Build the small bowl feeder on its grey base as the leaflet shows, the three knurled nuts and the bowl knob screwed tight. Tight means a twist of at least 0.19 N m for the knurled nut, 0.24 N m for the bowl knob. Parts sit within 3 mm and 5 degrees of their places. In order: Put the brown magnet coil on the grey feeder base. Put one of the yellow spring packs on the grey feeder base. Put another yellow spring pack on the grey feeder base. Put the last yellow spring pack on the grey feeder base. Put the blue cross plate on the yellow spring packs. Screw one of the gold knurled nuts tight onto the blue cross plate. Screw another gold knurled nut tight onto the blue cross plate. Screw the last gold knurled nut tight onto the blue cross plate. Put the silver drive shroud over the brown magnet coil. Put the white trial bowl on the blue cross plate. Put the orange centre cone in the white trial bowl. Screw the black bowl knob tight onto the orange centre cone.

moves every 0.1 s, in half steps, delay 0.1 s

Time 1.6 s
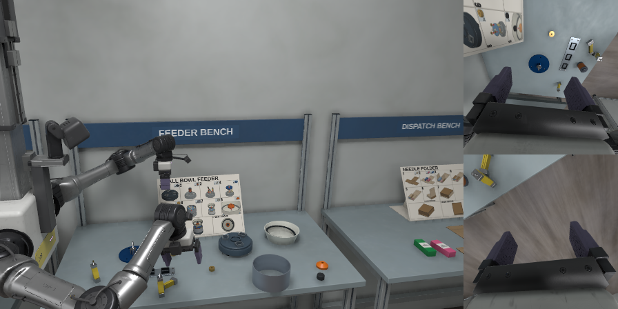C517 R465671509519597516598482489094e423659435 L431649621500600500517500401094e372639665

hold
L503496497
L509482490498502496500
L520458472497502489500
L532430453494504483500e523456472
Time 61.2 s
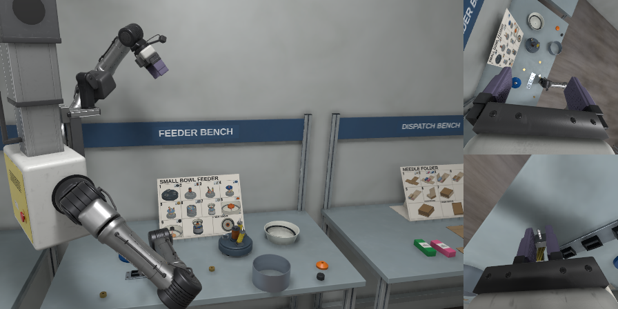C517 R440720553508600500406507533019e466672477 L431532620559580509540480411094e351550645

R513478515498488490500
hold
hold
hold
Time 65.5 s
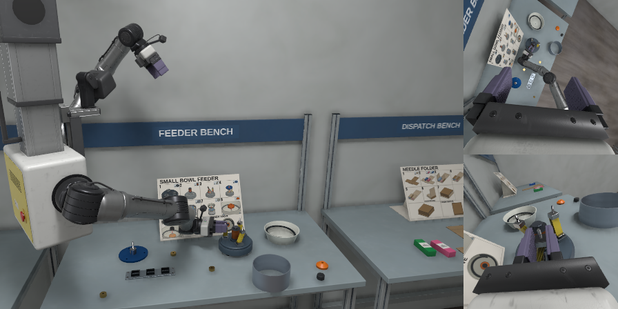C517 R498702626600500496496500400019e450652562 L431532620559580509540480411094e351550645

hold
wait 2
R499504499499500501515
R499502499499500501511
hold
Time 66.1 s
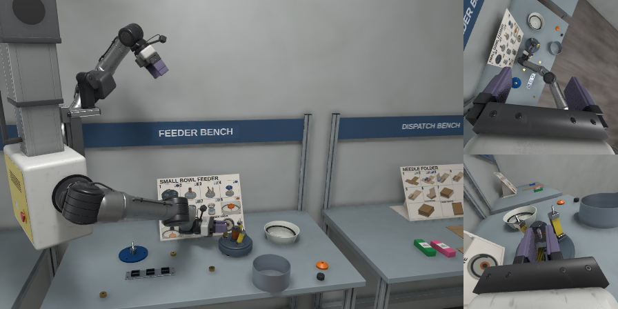C517 R498702626600500496496500400019e450653562 L431532620559580509540480411094e351550645

R500500500
hold
hold
hold
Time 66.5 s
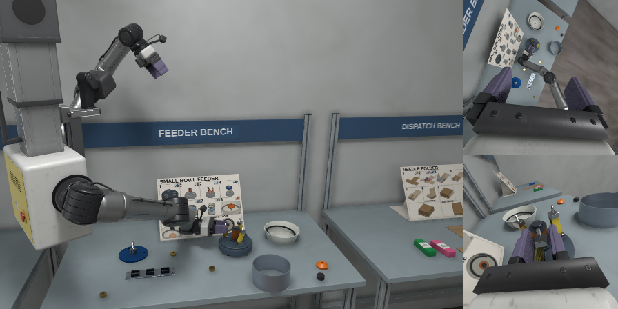C517 R498702626600500496496500400030e450653562 L431532620559580509540480411094e351550645

hold
R500488500
R499476499
R499460499
R493452499499498504522
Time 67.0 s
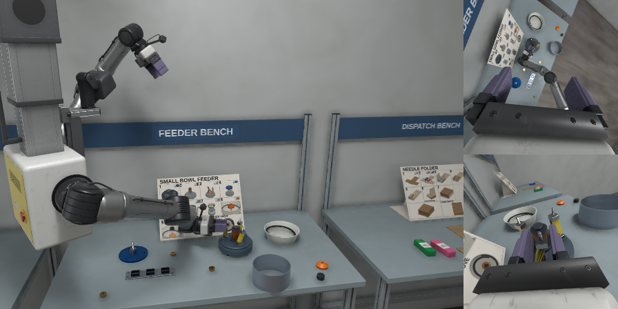C517 R498699625600500496496500400030e452651561 L431532620559580509540480411094e351550645

R472452498495492509500
R450464495491486513500
R423486492485478522500
R403506490481472529500
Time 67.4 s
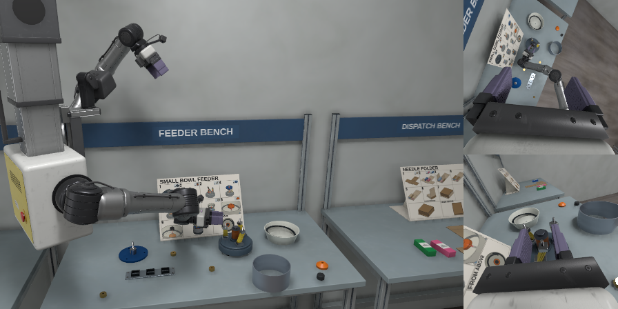C517 R492690625600506502502496400042e460641558 L431532620559580509540480411094e351550645

R391520489480468531500e518476487
R385524489480466531500
R384526490480462531500
R382528489481462529500
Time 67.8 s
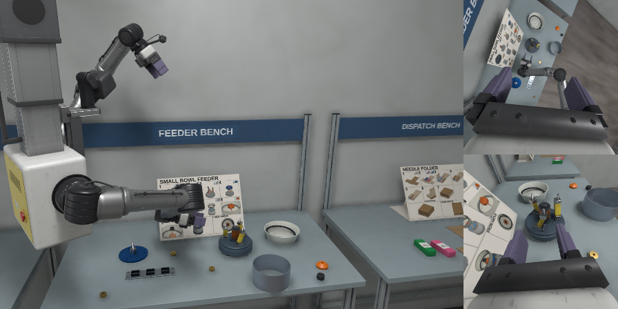C517 R469692623593529522527485405052e465636555 L431532620559580509540480411094e351550645

R381528488481460529500
R378526488483458528500
R379526486486458527500
R378526488486458527500e488506513
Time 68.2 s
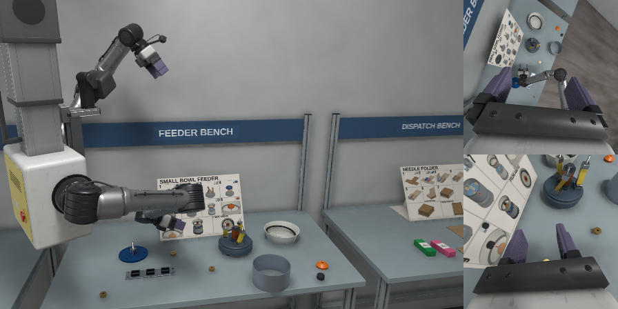C517 R444698620575551542557482420052e465636554 L431532620559580509540480411094e351550645

R378526488487456526500e485506516
R378524488488454525500
R382526486491456522500
R390528486492458520500
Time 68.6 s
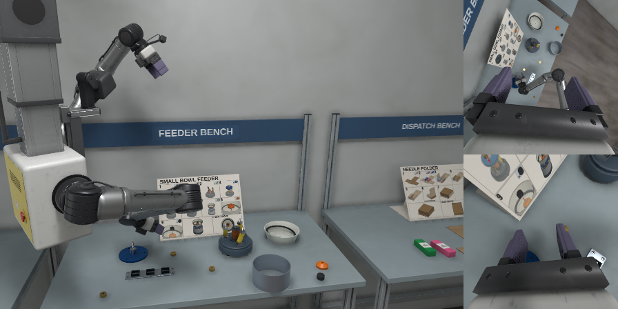C517 R418703617547568556582489444052e462638557 L431532620559580509540480411094e351550645

R409526489495466517500
R430522493496474513500
R456518495498482509500
R476512497500490506500
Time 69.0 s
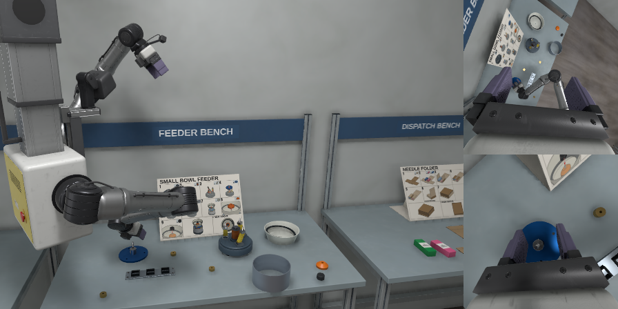C517 R398708615523575562595498467052e458642560 L431532620559580509540480411094e351550645

R489506498500494503500
hold
hold
hold
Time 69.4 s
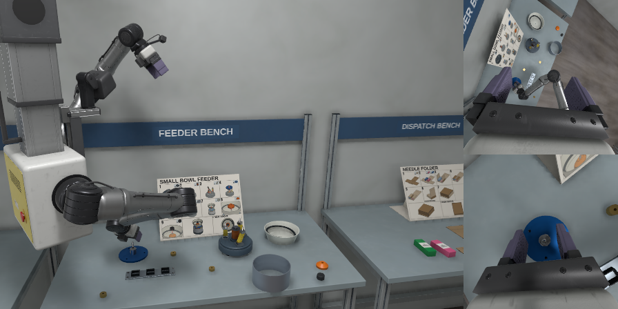C517 R394710614518575563596500473052e457643561 L431532620559580509540480411094e351550645

hold
hold
R501498501
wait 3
R500510500
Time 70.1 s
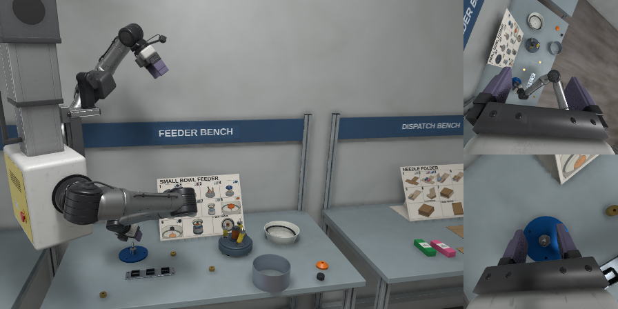C517 R394709614518575563596500473052e457643561 L431532620559580509540480411094e351550645

R501524501
R500538500
R500546500
R500548500
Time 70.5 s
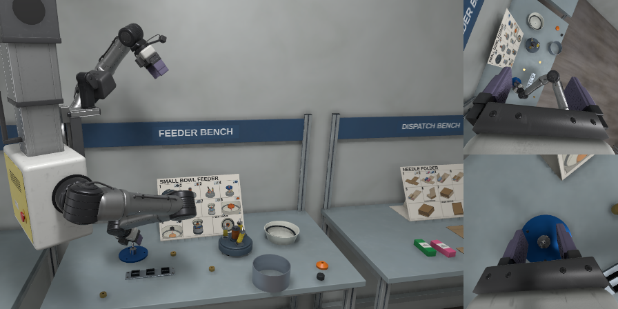C517 R395715614518575563596500473052e456646560 L431532620559580509540480411094e351550645

R500544500
R500532500
R500518500500500500460
R500508500500500500460
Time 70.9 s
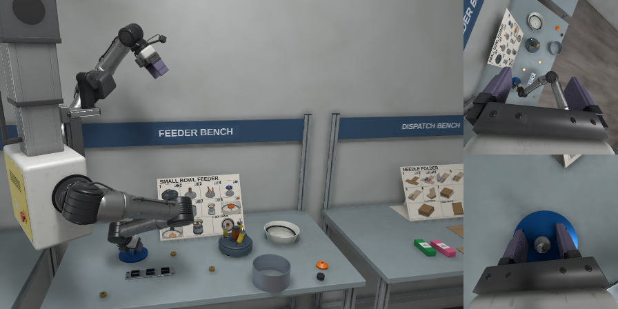C517 R395724615518575563596500473052e454651559 L431532620559580509540480411094e351550645

R500504500500500500460
hold
R501500499500500500460
R501500499500500500460
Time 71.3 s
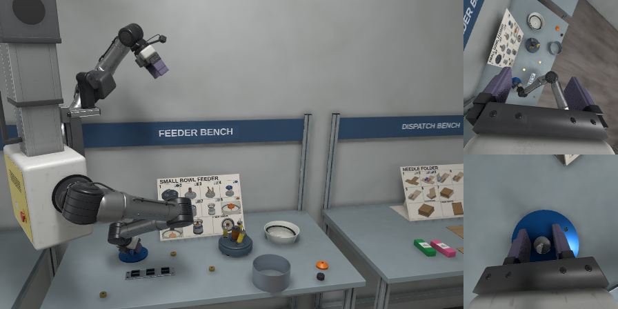C517 R394724615518575563596500473036e454652559 L431532620559580509540480411094e351550645

hold
hold
hold
R500492500
R503484500500502500500
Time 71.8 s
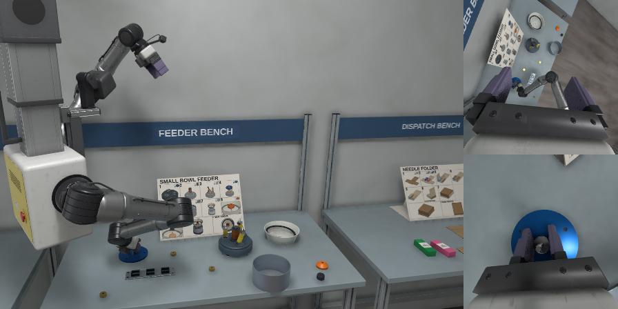C517 R395724614518575563596500473027e454652559 L431532620559580509540480411094e351550645

R513466504500504500500
R526452505500506500500
R541444505500510500500
R548448507500512500500
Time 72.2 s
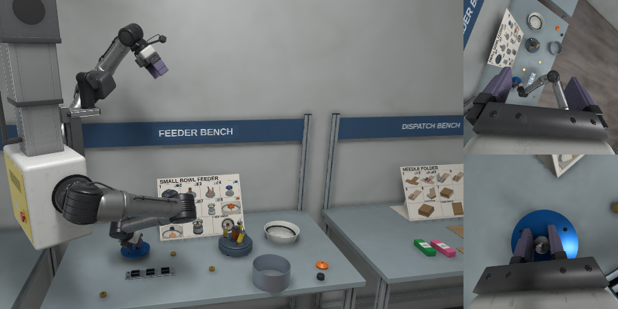C517 R398717615520575562595500469027e457648559 L431532620559580509540480411094e351550645

R543460507500512500500
R528476505500508500500
R513488501
hold
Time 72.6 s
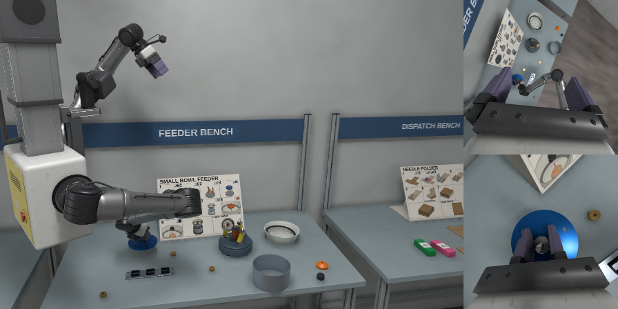C517 R406710616524576561593500462027e462641556 L431532620559580509540480411094e351550645

R501498501
hold
hold
hold
R513494501500504500500
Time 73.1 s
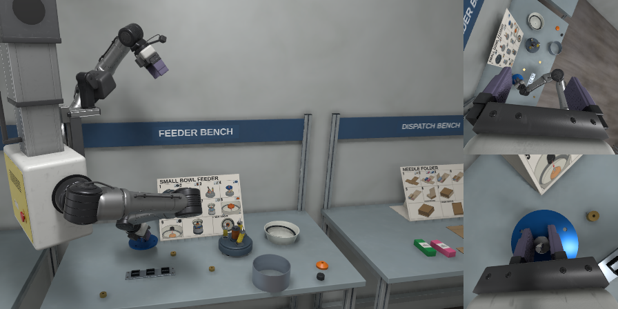C517 R407709616525576561593500462027e462641556 L431532620559580509540480411094e351550645

R527488503500508500500
R554482506500514500500e519476485
R574476508500518500500
R594468510500524500500
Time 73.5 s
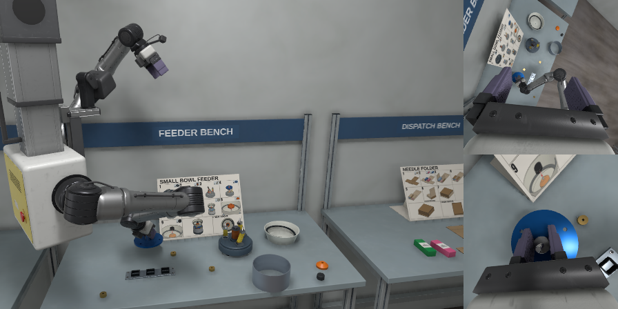C517 R415707617529576558589500455027e465638554 L431532620559580509540480411094e351550645

R605464513500528500500
R612462514501530499500
R612462514501528499500
R614462512500528500500
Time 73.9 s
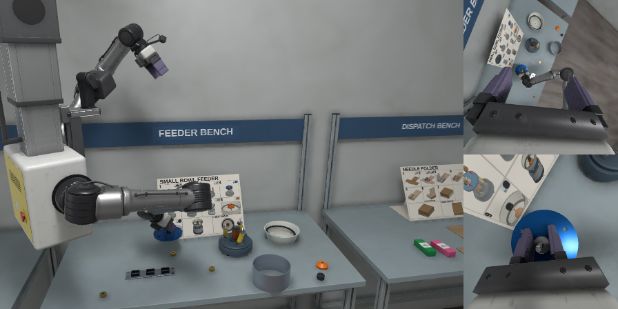C517 R438700620541575551578500438027e472631546 L431532620559580509540480411094e351550645

R612462514500530500500
R612460514500530500500
R611462513500528500500
R612464511501530499500
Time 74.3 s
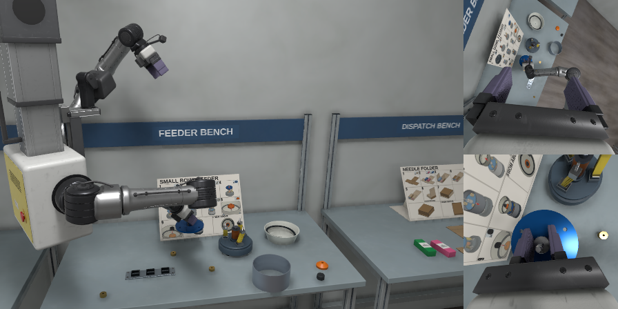C517 R462692623551576541563500422027e476625540 L431532620559580509540480411094e351550645

R612468511501530499500e504480496
R614474512500530500500e500484503
R614482512500530500500e496494510
R607494511500528500500
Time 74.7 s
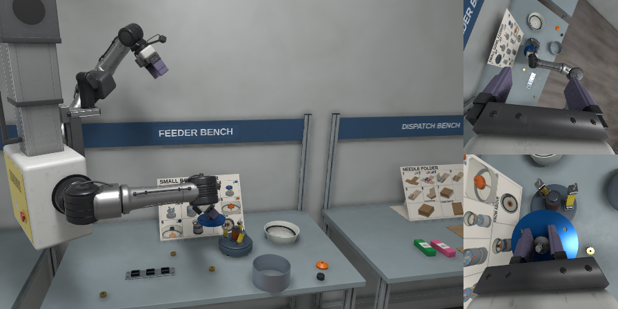C517 R487686625559576529544500410027e478621538 L431532620559580509540480411094e351550645

R599502510500526500500
R584506509501522499500
R565508509500518497500
R541508505499510499500
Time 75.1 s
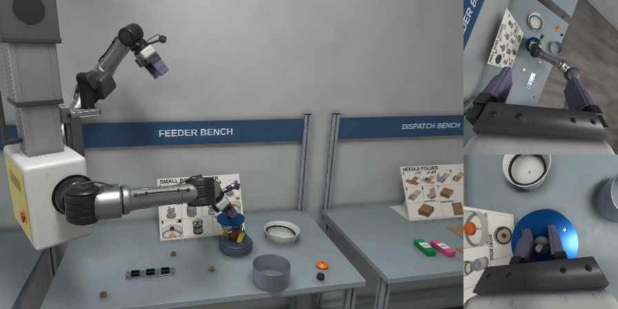C517 R508687627563576517526500403027e475624542 L431532620559580509540480411094e351550645

R520506505500506500500
R507502501
hold
hold
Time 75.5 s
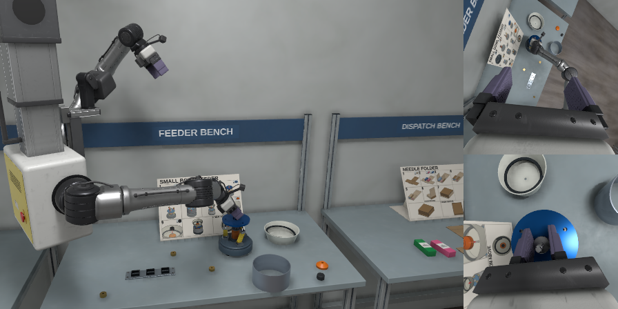C517 R512688628564575515522500402027e474626545 L431532620559580509540480411094e351550645

R499504501
R500510503
R500514503
R500518500
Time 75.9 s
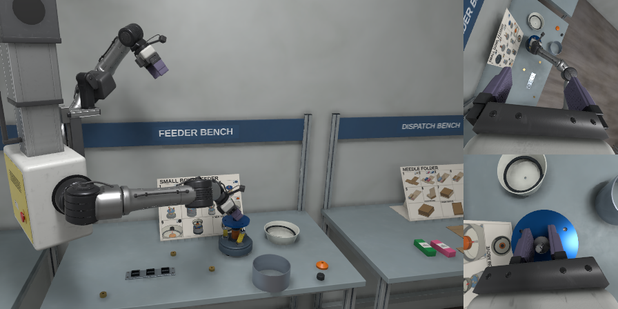C517 R512690628564575515522500402027e473627545 L431532620559580509540480411094e351550645

R501522499
R500524500
R499518501
R500510500
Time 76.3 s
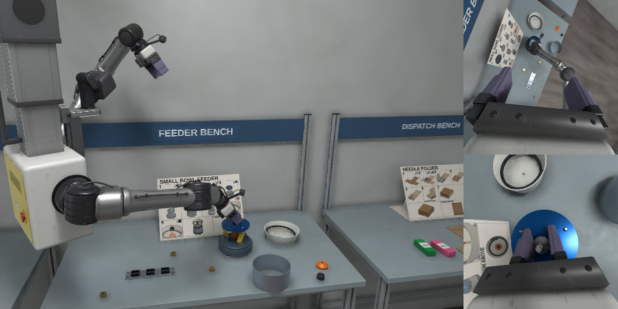C517 R512695628564575515522500403027e472630546 L431532620559580509540480411094e351550645

hold
hold
hold
R500502500499500501515
hold
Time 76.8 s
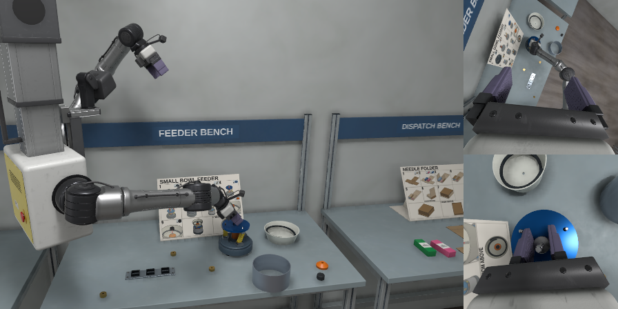C517 R512695628564575515522500403027e472630546 L431532620559580509540480411094e351550645

R501500499
R501500499500500500500
hold
hold
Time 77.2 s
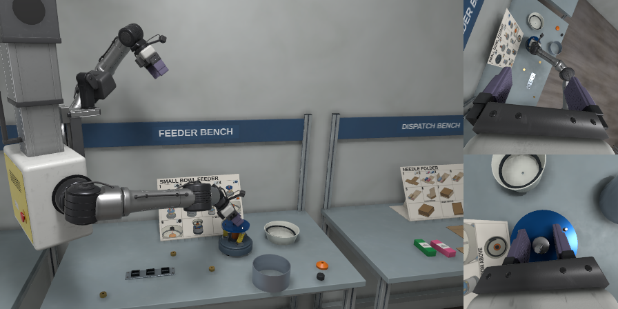C517 R512695628564576514522500403042e472631546 L431532620559580509540480411094e351550645

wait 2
R500490500
R499476501
R500456500
R496442499499500501505e511460488
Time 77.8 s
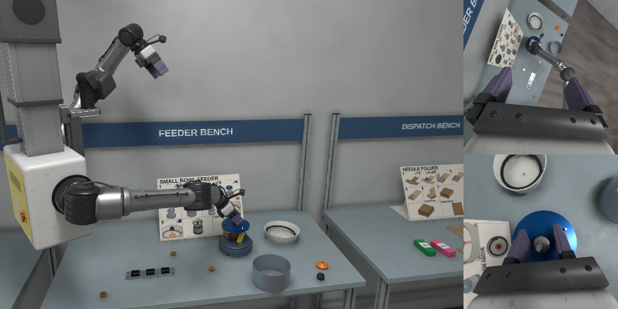C517 R512693628564576515522500403042e473629546 L431532620559580509540480411094e351550645

R484442496499498504500e512456487
R469456493498498509500e511464488
R444484487494496516500
R426512483492494520505
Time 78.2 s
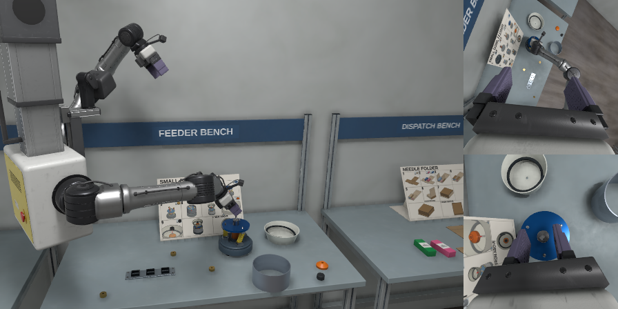C517 R509682627561578514523500403042e475621543 L431532620559580509540480411094e351550645

R410540480490494523497
R401556477490494526500
R399564477488492527500
R400566476488492527500
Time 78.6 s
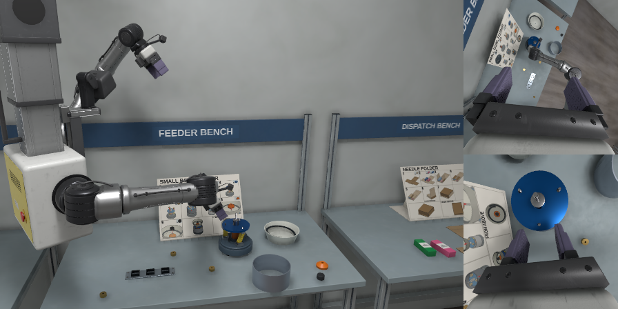C517 R490688623547588511528498404047e476623540 L431532620559580509540480411094e351550645

R399566477491492527500e494532503
R399564477491492527500
R401562477491492527500
R401562477491492527500
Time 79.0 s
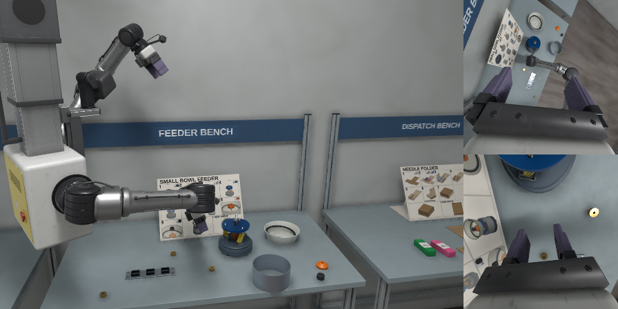C517 R468702618528596507535497406044e475630540 L431532620559580509540480411094e351550645

R404560477493492526500
R410554480494492524500
R426546483495494520500
R441536487496494516500
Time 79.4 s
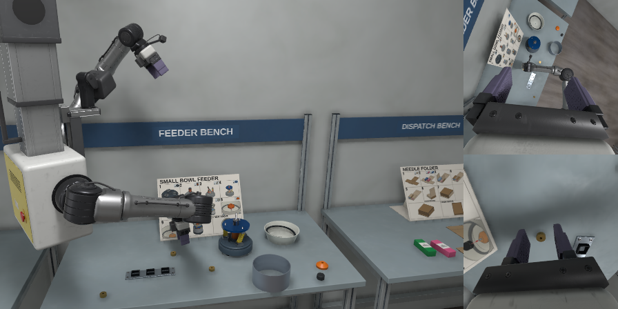C517 R448715613509600502541498409044e472641541 L431532620559580509540480411094e351550645

R463522490496496510500
R480512495497498506500
R493506499
hold
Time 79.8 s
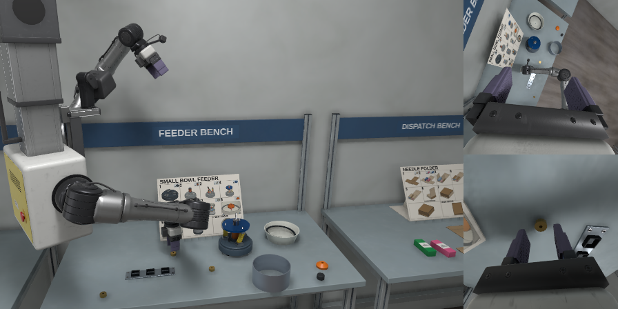C517 R439721611501600500543500410044e470645542 L431532620559580509540480411094e351550645

hold
hold
R500506500
R500516500
R500530500e494510503
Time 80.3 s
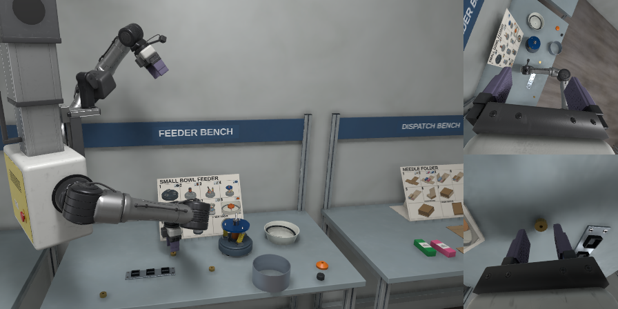C517 R438721611500600500543500410044e470646542 L431532620559580509540480411094e351550645

R500536500
R500530500
R501520499501500501460
R501510499501500501460
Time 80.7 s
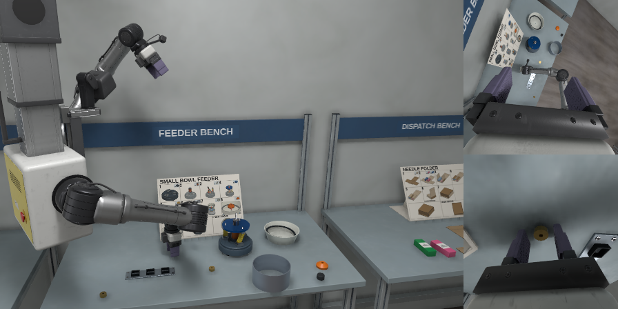C517 R438728611500600500543500410044e469649542 L431532620559580509540480411094e351550645

R503504500500500500460
R501502501
hold
R500500500500500500464
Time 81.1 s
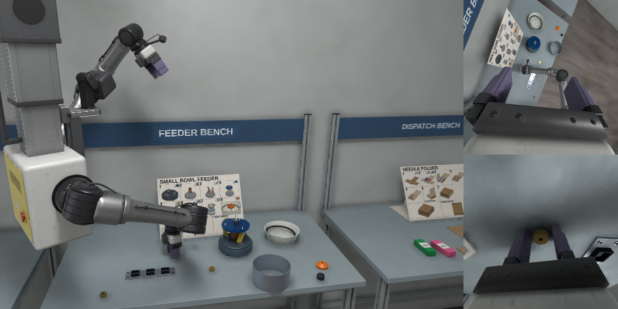C517 R439729611500600500544500410036e468650542 L431532620559580509540480411094e351550645

hold
hold
hold
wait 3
R500492500
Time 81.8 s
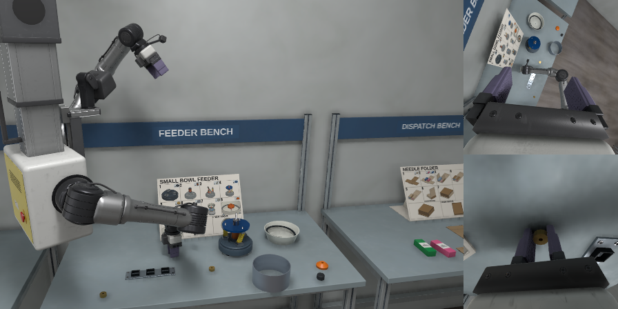C517 R439730611500600500544500410024e468650542 L431532620559580509540480411094e351550645

R503482500
R513466504500498500500
R526454507500494500500
R540450510500492500500
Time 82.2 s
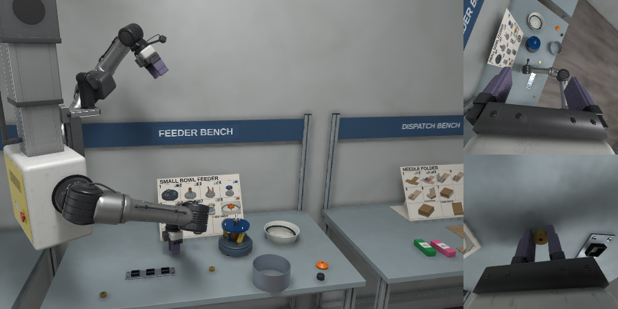C517 R440724611500600500545500410024e469648542 L431532620559580509540480411094e351550645

R549452512500490500500
R543464510500490500500
R530478509
R514490505500498500500
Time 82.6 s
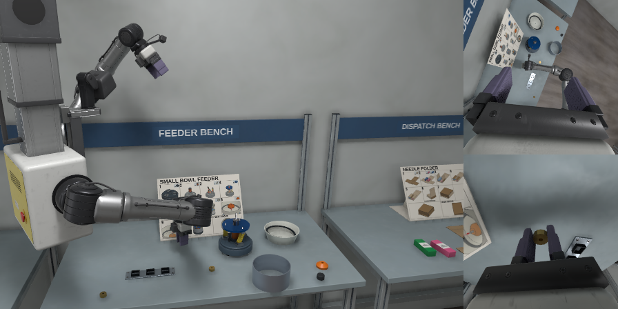C517 R449715613500600500551500414024e473642540 L431532620559580509540480411094e351550645

hold
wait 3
R509492502500498500500
R521484506500494500500
R541474511500490500500
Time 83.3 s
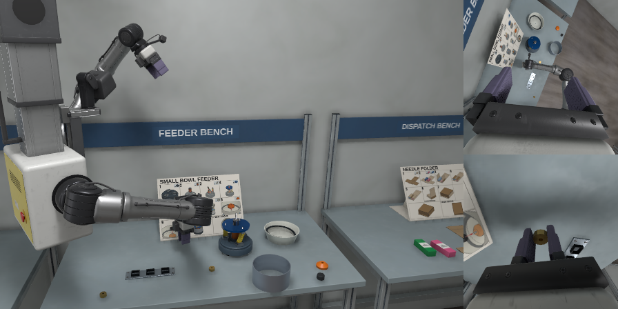C517 R451714614500600500552500414024e473641540 L431532620559580509540480411094e351550645

R559464513500488500500e507472501
R576454518500486500500e507466504
R587446523500482500500
R592442525500480500500
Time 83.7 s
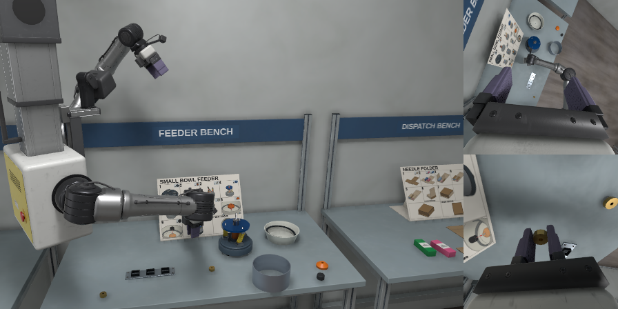C517 R463707617500600500559500419024e474635540 L431532620559580509540480411094e351550645

R590444523500480497500
R589452522500482497500
R583462522500482500500
R570474518500484500500
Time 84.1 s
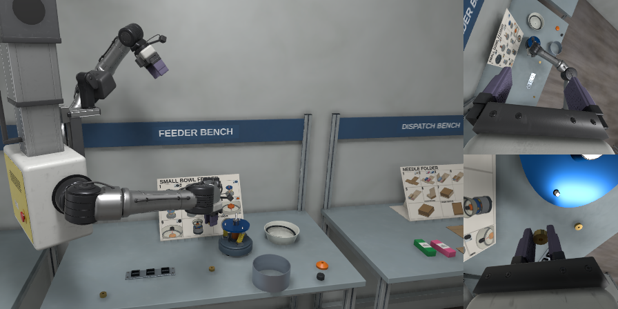C517 R483695622500600500570500429024e474630543 L431532620559580509540480411094e351550645

R556484516501488499500
R537492510501492499500
R521496506
R510500501499498499500
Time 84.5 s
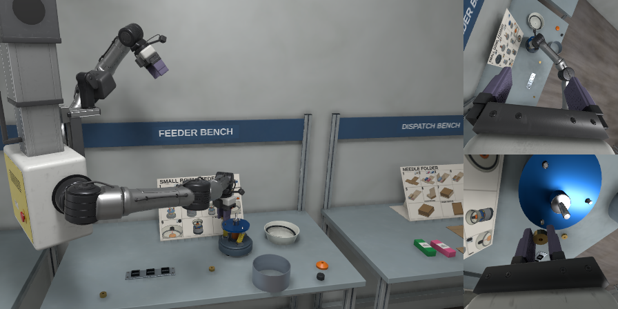C517 R495691625500600500577500436024e470629549 L431532620559580509540480411094e351550645

hold
hold
hold
R501506501501498501500
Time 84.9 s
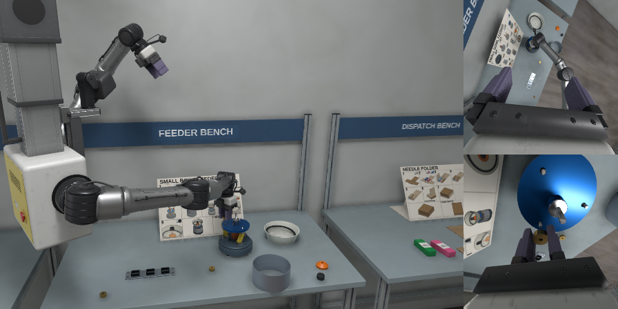C517 R496691625500600500577500436024e470629550 L431532620559580509540480411094e351550645

R500514503
R499522501500496500500
R500524500
R501522499500498500500
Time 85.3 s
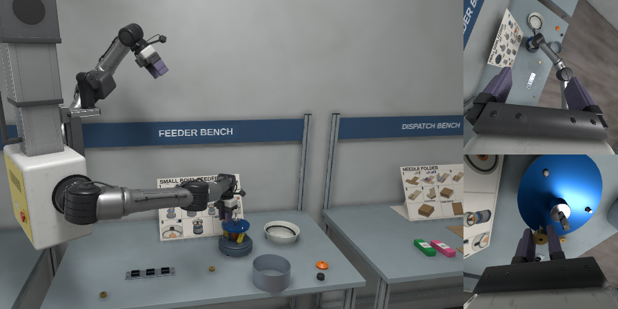C517 R496694626500600500579500438024e469631551 L431532620559580509540480411094e351550645

R500516500
R500512500
R500508500
Re500494503
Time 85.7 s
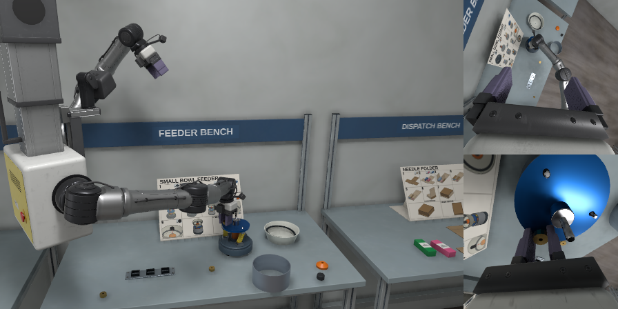C517 R497698626500600500579500439024e468633551 L431532620559580509540480411094e351550645

hold
hold
hold
R500502500500546500500
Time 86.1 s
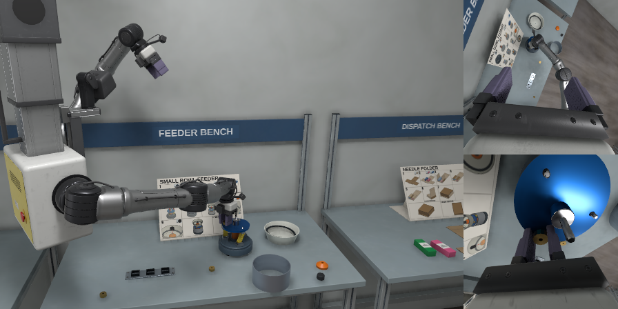C517 R497698626500600500579500439024e468632552 L431532620559580509540480411094e351550645

R500502500500592500500
R500502500500610500500
R500502500500610500500e500500500
R500502500500612500500
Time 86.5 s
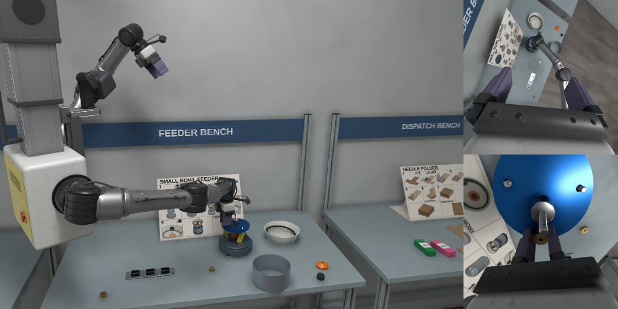C517 R497698626500600500527500404024e468633551 L431532620559580509540480411094e351550645

R500502500500612500500
R500502500500610500500e501498501
R500502500500610500500
R500502500500612500500
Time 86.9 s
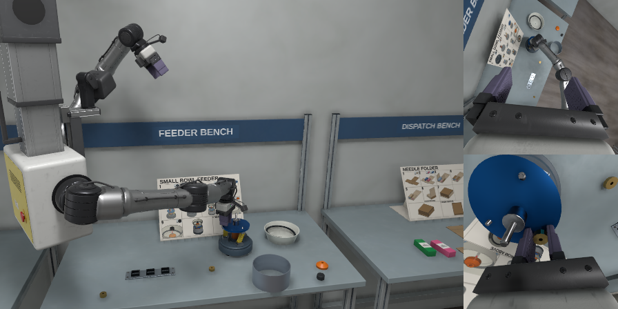C517 R497698626500600500447500415024e468633551 L431532620559580509541480411094e351550645

R500502500500612500500
R500502500500610500500e500496503
R500502500500610500500
R500502500500610500500
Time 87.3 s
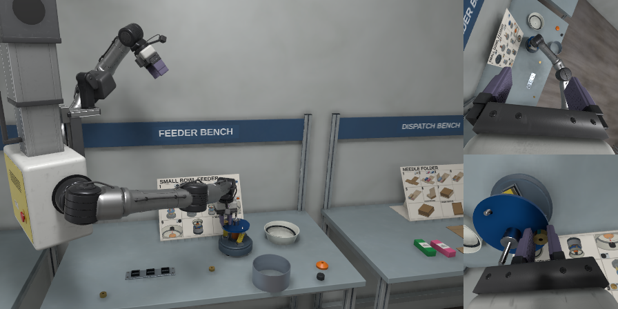C517 R497698626500600500402500483024e468633551 L431532620559580509540480411094e351550645

R499502499500610500500
R500502500500612500500e500498500
R500502500500612500500
R500502500500610500500
